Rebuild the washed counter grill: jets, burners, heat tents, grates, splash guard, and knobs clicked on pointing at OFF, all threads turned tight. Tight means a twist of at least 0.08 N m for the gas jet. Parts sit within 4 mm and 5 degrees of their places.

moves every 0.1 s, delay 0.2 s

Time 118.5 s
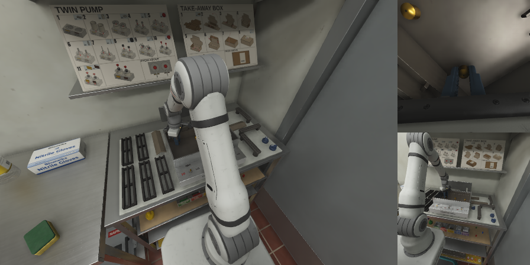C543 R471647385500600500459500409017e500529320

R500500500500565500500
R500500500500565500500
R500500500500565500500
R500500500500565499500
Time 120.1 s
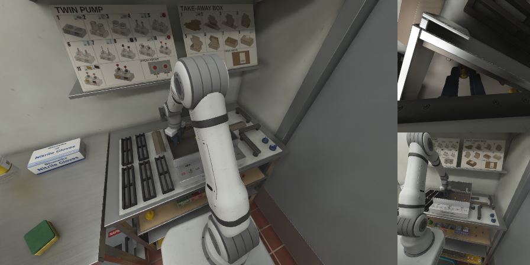C543 R471647385500600499573500568017e500530320

hold
hold
R499500500501499500510
R499500500501499500506
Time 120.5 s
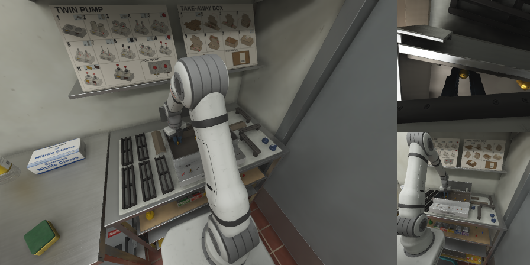C543 R471647385500600499578500563017e500530320

hold
R500500500500500500500
R500499500500487500500
R501499500500463500500
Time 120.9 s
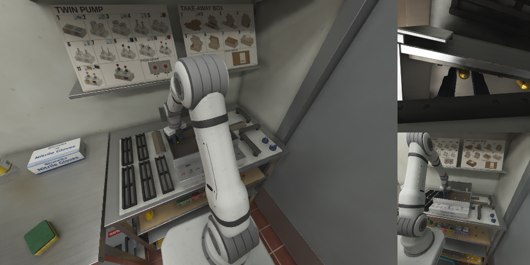C543 R471647385500600500577500563023e500529320

R500500500500443500500
R500500500499436500500
R500500500499435500500
R500500500500435500500
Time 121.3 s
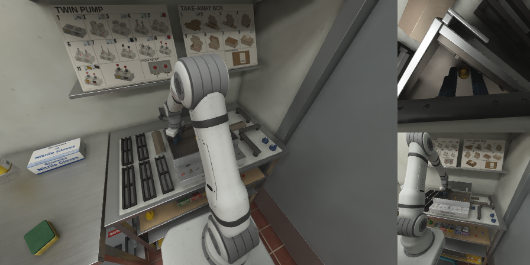C543 R471647385500600500523500597023e500530320

R500500500500435500500
R500499499500435500500
R500499500499435500500
R500500500500435500500
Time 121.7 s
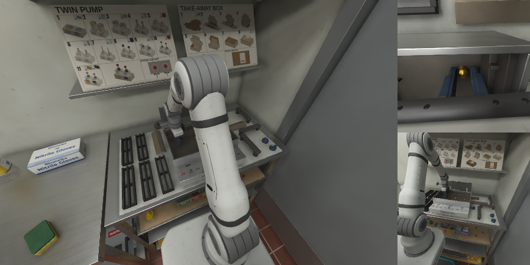C543 R471647385500600500439500579023e500529320

R500500500500435500500
R500500500500435500500
R500499500499435500500
R500500500500435500500
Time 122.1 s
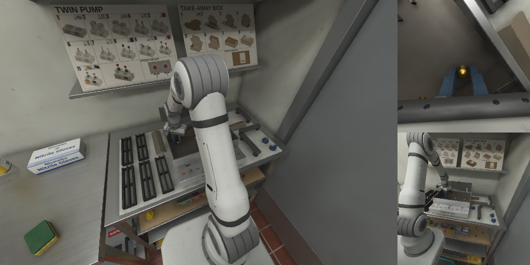C543 R471647385500600500400500501023e500529320

R500500500500435500500
R500500499500435500500
R500499500500435500500
R500500500500435500500
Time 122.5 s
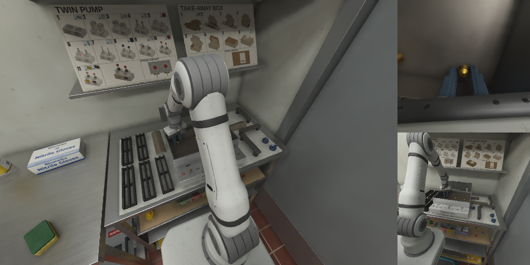C543 R471647385500600500436500423023e500529320

R501500500500435500500
R500500500500435500500
R500499500500435500500
R500499500500435500500
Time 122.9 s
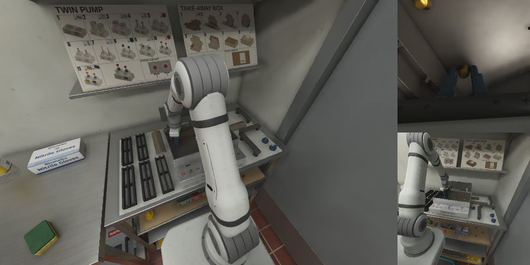C543 R471647385500600500520500402023e500529320

R500500500500449500477
R500500500500472500500
hold
hold
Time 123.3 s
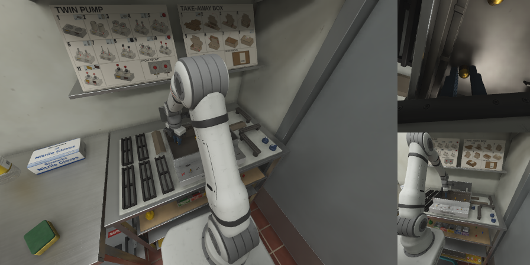C543 R471647385500600499578500437017e500530320

R500500500501514500500
R500500500501538500500
R500500500500557500500
R500500500500564500500
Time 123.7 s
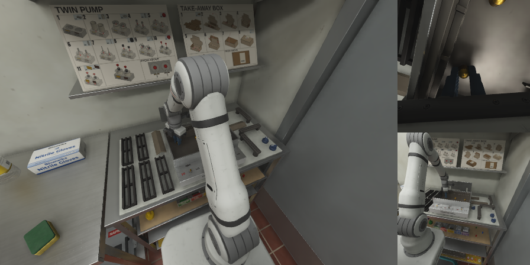C543 R471647385500600500563500423017e500529320

R500500500500565500500
R500500500500565500500
R500500500500565500500
R500500500500565500500
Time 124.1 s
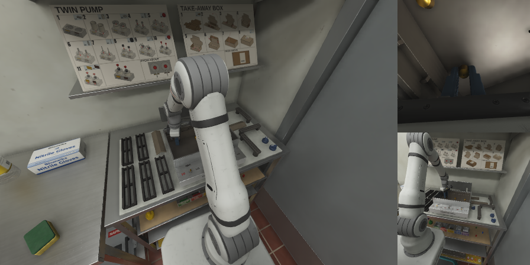C543 R471647385500600500480500402017e500529320

R500500500500565500500
R500500500500565500500
R500500500501565500500
R500500500501565500500
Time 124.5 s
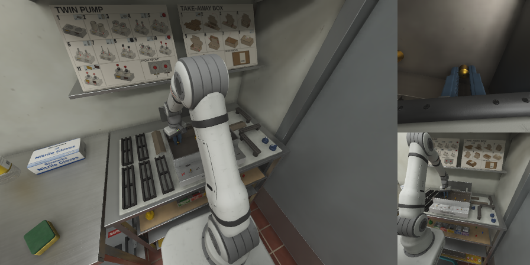C543 R471647385500600499411500454017e500530320

R500500500500565500500
R499500500500565500500
R499500500500565500500
R499500500500565500500
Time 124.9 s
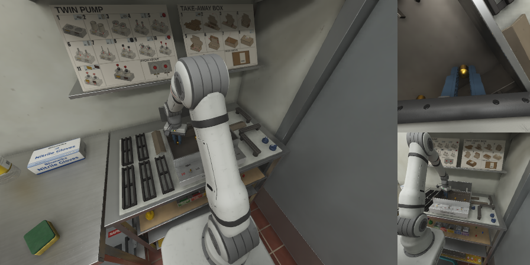C543 R471647385500600500409500541017e500529320

R499500500500565500500
R499500500500565500500
R499500500500565500500
R499500500500565500500
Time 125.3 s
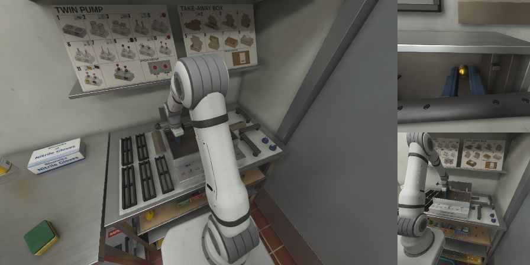C543 R471647385500600500475500597017e500530320

R499500500500565500500
R499500500500565500500
R500500500500552500500
R500500500500529500500
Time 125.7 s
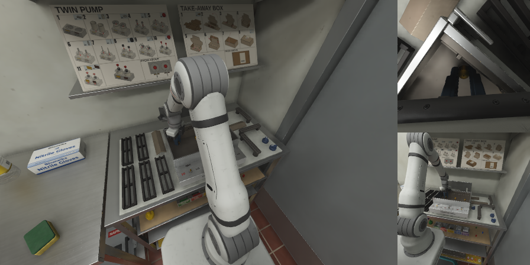C543 R471647385500600499549500587017e500530320

R500500499500510500500
hold
hold
R500500499500500500510
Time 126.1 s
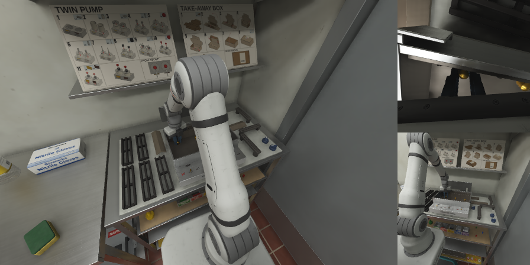C543 R471647385500600500577500564017e500530320

R500500499500500500506
hold
hold
R500498500
R501489500
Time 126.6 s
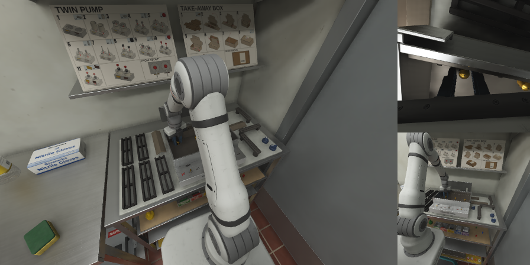C543 R471647385500600500577500564023e500530320

R503478500
R511472501500497500500
R522472502500494500521
R537474507500489500500
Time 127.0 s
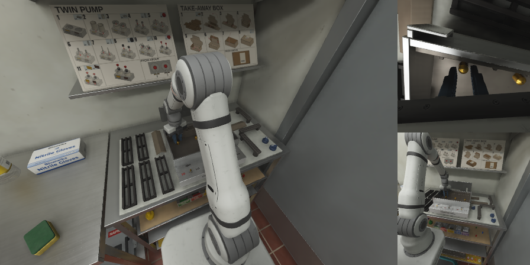C543 R473641385500600500576500565023e502527317

R548476510500486500500
R555480514499483500500
R558483516499482499500
R559486518500481499500
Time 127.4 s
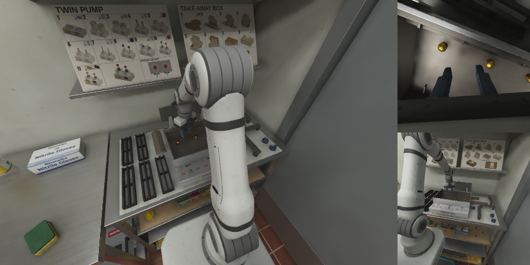C543 R490631388499600500563501577044e511524313

R560487517500481500500
R560488517500481500500
R560489518500480500500
R559491519500480499500
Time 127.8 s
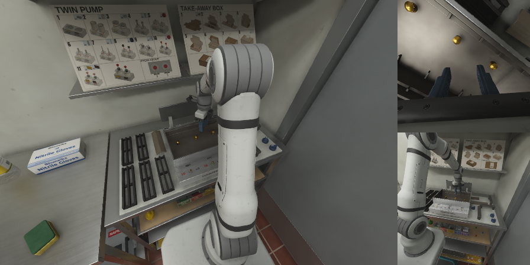C543 R514626395499600499541501591044e519524314

R560494519500480499500
R560499518500480499500
R560503518500480500500
R559509518500480500500
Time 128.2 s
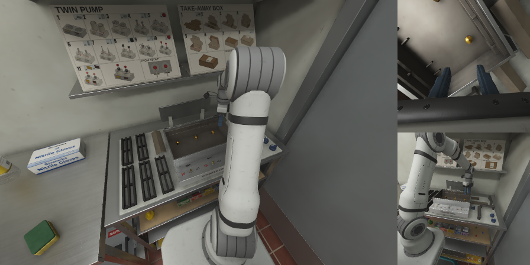C543 R538623402499600499515501599044e527526319

R558515518500480500500
R556521517501481499500
R554523516501481499500
R548522514501483500500
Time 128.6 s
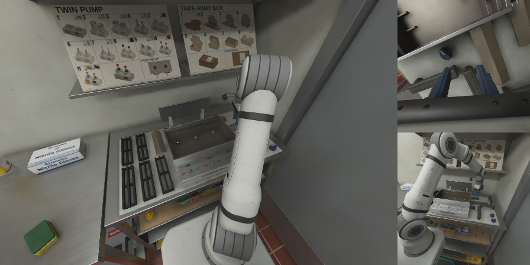C543 R561628408499600499488501599044e537533328

R541519512500485500500
R531515509500489500500
R522510507501492499500
R512505504
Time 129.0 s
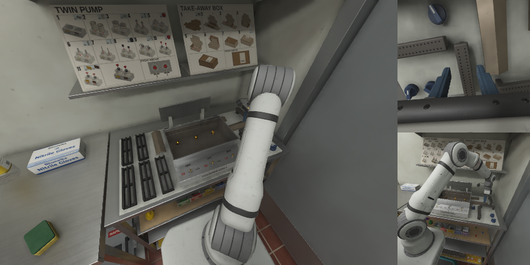C543 R578636413499600499467500594044e546540335

hold
R500500500500500500500
hold
hold
R498508500
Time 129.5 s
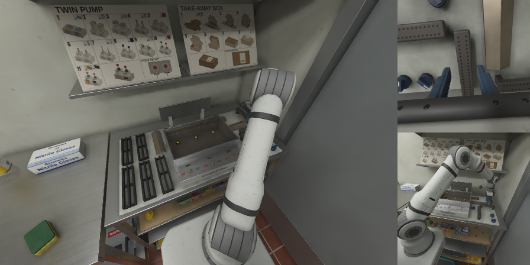C543 R581638414499600500464500593044e548542336

R497516500500499500500
R498523501
R499523501
R500520500
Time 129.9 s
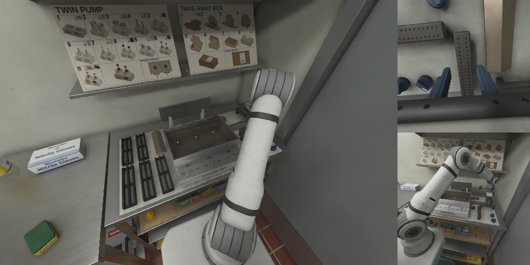C543 R580642414499600500463500593044e548543338

R500515499500500500460
R500508500500500500460
R500504500500500500460
R500500500500500500467
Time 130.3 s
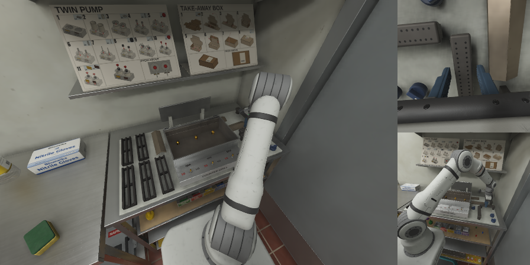C543 R580649414499600500463500593038e549546340

hold
hold
R500499499
R499492499500501500500
R497482499500503500500
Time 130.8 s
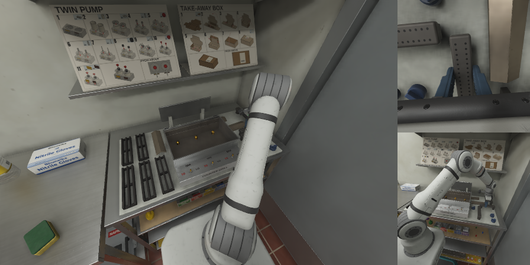C543 R580650414499600500463500593030e549546340

R492471498500507500500
R487463496500512499500
R480460493500518499500
R475459492500523500500
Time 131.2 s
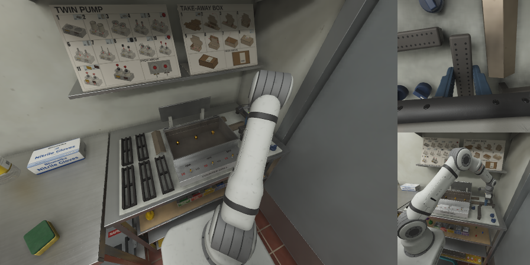C543 R577641413499600499472500596030e546542336

R471461490499526500500
R469464489499527500500
R468467489499528500500
R466470488499529499500
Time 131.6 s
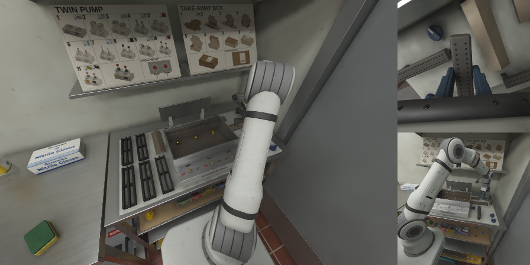C543 R566626410499600499506502600030e540534329

R464475487498529499500
R461481486498529498500
R460489485498529498500
R459495484498530497500
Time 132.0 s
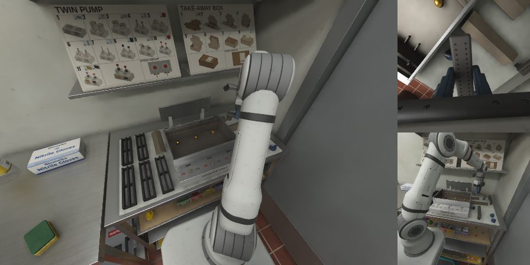C543 R552616405499600497545503589030e532528322

R461503484498529498500
R464510486499527498500
R471518488501524499500
R477524490502520499500
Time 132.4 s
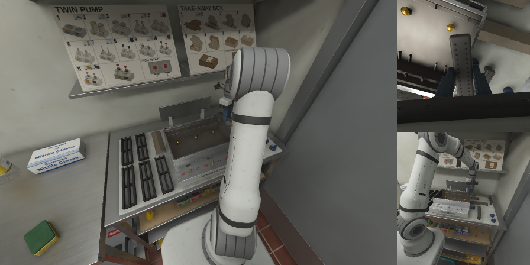C543 R536617399501600494576503565030e526525317

R483528492503517500500
R488529493503515500500
R492526494503512500500
R495519495502508500500
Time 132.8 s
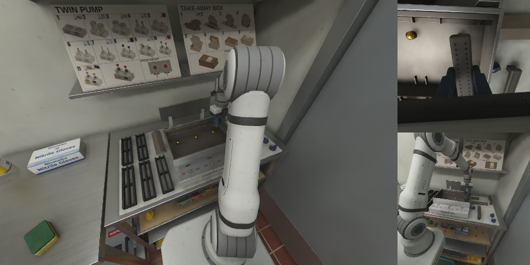C543 R529629396500600498590501543030e524525317

R497509497
hold
hold
hold
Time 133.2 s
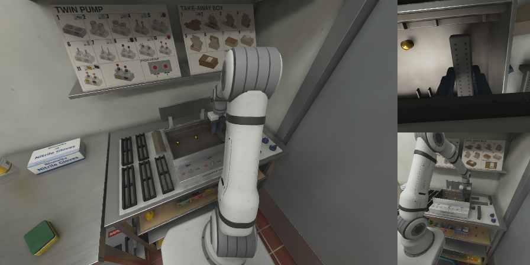C543 R527634395500600500593500537030e523525317

hold
R501501500
R502503500
R502506500
R501506500
R500505499
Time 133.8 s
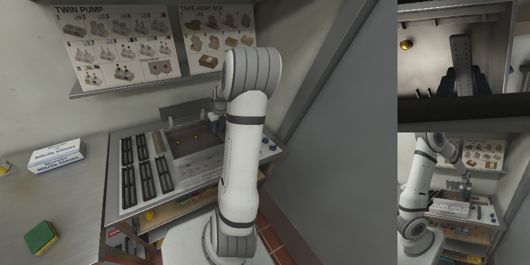C543 R528636395500600500593500537030e524526318

R500504499
R500503500
R499503501
R499504501
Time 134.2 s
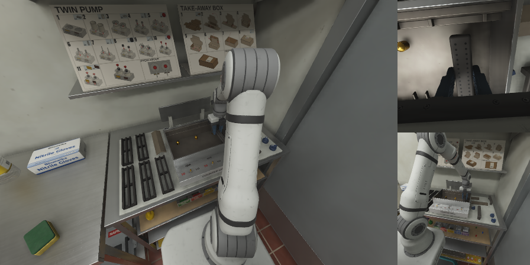C543 R528638395500600500593500537030e524527320

R500505500
R501506499
R501506499
hold
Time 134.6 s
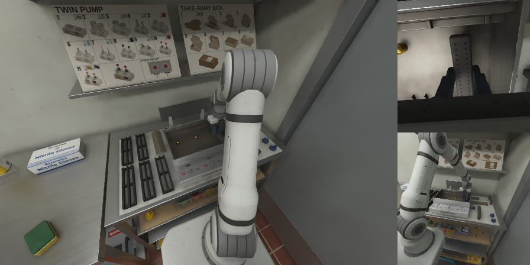C543 R528641395500600500593500537030e524527321

R500500500
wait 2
R500501500500500500510
R500501500500501500508
hold
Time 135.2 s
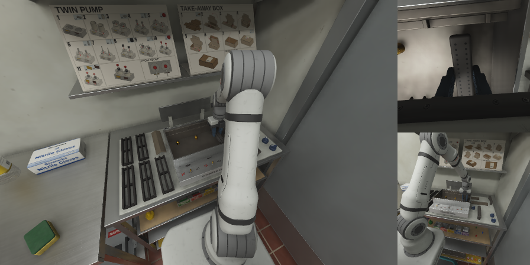C543 R528642395500600500593500537030e524528322

R500501500500500500500
R500494499
R500482499
R505470499
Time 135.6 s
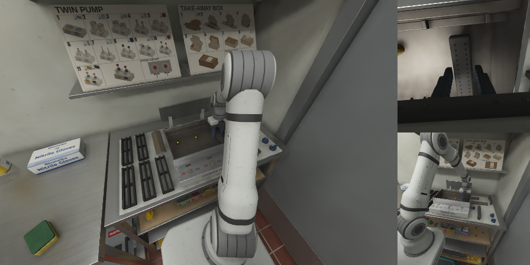C543 R528643395500600500593500537038e524528322

R514463497
R524465495500500500506
R533470494
R542481494499500500500
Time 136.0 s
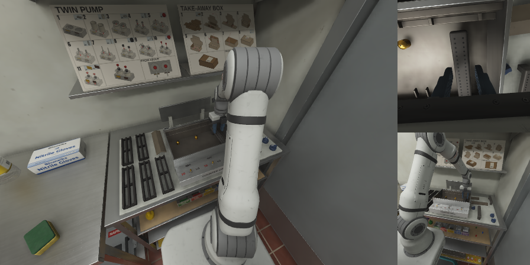C543 R531631395500600500593500537038e525524315

R553491494
R558503493
R557515491
R551523491
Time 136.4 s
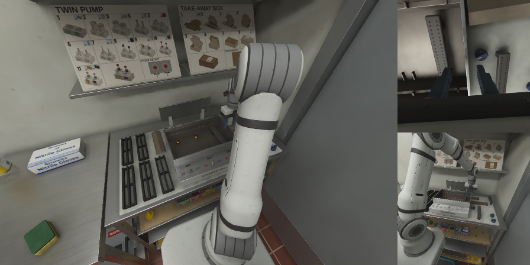C543 R549624392499600500593501537044e531524312

R544528492
R535525493
R526520494
R516512496
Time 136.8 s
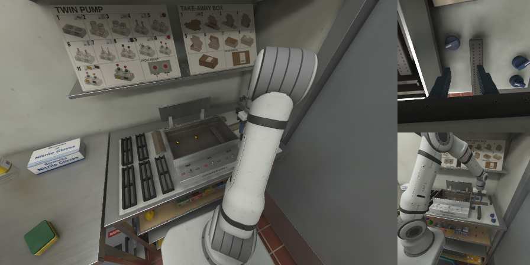C543 R568633388499600500593501537044e539526316

R507506498
hold
hold
hold
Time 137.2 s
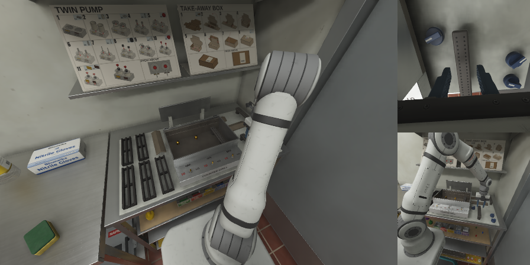C543 R574638387499600500593501537044e542528317

hold
R499508501
R498517501
R498523501
R499523500
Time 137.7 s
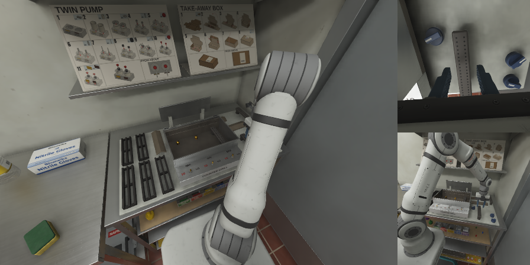C543 R573640387500600500593500537044e542528319

R500520499
R500516500501500500460
R500509500501500500460
R500503500500500500460
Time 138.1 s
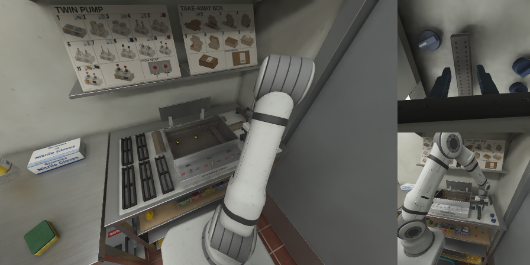C543 R573648387500600499593501537044e544531323

R500500499500500500466
hold
hold
R500498500
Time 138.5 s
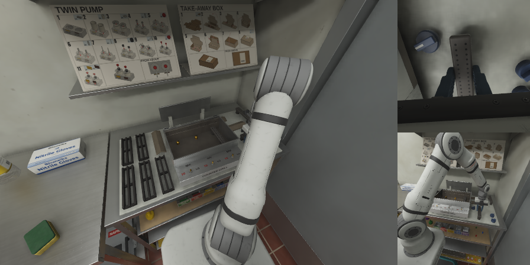C543 R573650387500600500593500537030e544531323

R499490500500499500500
R498480500500497500500
R496468500501492500500
R493460501501485501500
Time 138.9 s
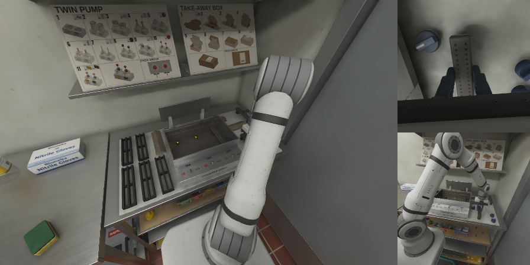C543 R573647387500600500592500538030e543530321

R489456502502478501500
R486455502502472502500
R483458500503469501500
R481461500503467501500
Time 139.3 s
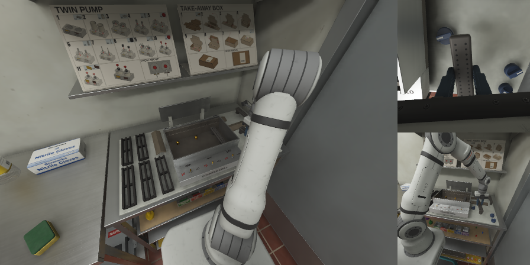C543 R569631388498600503578500562030e539525313

R477467499503466500500
R474473499502464500500
R472482497502464499500
R470488496502463498500
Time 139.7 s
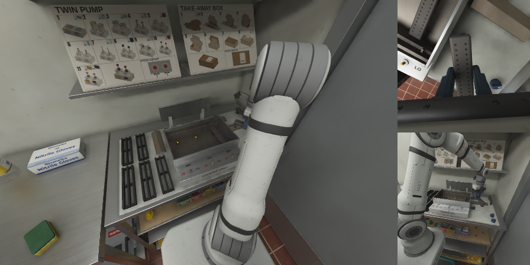C543 R560618388495600505541497591030e533521306

R468493494501463497500
R467495494501463497500
R467498494501464497500
R467499494501464497500
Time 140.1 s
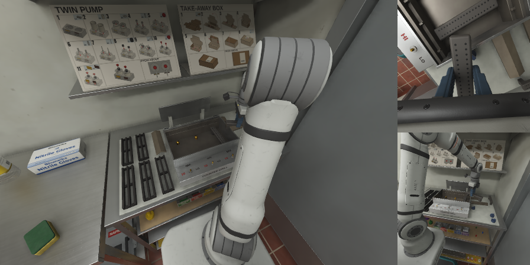C543 R547615386496600505490495599030e529519301

R467500494500463497500
R467500495500463497500
R467502494500464497500
R467504494500464497500
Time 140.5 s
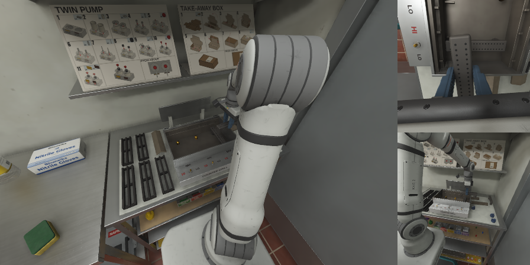C543 R534616384498600504443495582030e525518298

R468506494499463498500
R468509494498463498500
R469512494498464499500
R470515494499464499500
